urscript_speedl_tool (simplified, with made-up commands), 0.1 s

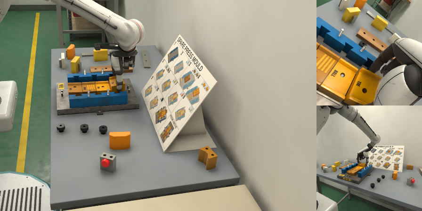R -127 672 1293, -1 100 2, -25 -2 97, 50, tips 22 17 177, 22 114 178, 9 64 89, -14 61 80, -31 59 73. Base. Camera 750, 3 52 85, 100 -6 0

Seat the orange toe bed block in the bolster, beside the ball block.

speedl(in_tool([0.001, -0.008, 0.055, 0.00, 0.00, 0.00]), a=5)
rq_move(190)
set_thumb([0.000, 0.000, 0.000])
set_index([0.000, 0.000, 0.000])
set_middle([0.000, 0.000, 0.000])
set_ring([0.000, 0.000, 0.000])
set_little([0.000, 0.000, 0.000])
set_base([0.000, 0.000, 0.00])
